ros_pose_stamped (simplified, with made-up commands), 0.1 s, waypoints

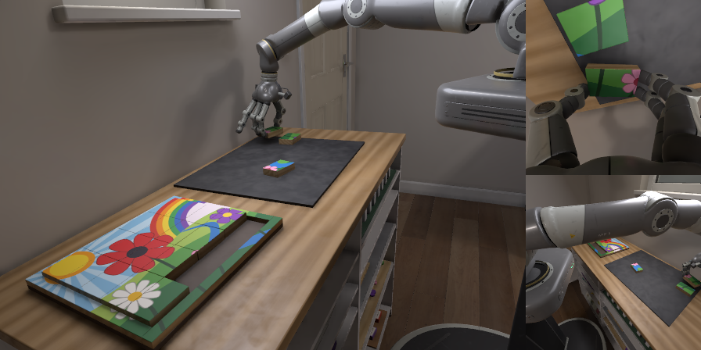R 847 151 58, 11 6 -99, -22 97 3, 76, tips 0 -52 176, 30 46 178, 0 47 178, -30 114 165. Base. Camera -306 838 385, 81 -46 -36, -52 -85 -8
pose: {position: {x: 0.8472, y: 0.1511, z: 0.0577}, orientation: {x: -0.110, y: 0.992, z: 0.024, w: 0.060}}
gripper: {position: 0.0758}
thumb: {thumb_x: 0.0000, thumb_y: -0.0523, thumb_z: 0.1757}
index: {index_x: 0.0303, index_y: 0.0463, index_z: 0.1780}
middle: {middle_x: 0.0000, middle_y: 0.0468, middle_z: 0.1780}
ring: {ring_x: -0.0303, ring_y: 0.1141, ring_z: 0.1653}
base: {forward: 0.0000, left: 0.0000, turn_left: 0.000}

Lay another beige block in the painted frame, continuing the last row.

pose: {position: {x: 0.8310, y: 0.1634, z: 0.0812}, orientation: {x: -0.106, y: 0.992, z: 0.023, w: 0.059}}
gripper: {position: 0.0619}
thumb: {thumb_x: 0.0000, thumb_y: -0.0258, thumb_z: 0.1718}
index: {index_x: 0.0303, index_y: 0.0256, index_z: 0.1751}
middle: {middle_x: 0.0000, middle_y: 0.0259, middle_z: 0.1750}
ring: {ring_x: -0.0303, ring_y: 0.1061, ring_z: 0.1703}
base: {forward: 0.0007, left: 0.0000, turn_left: 0.000}
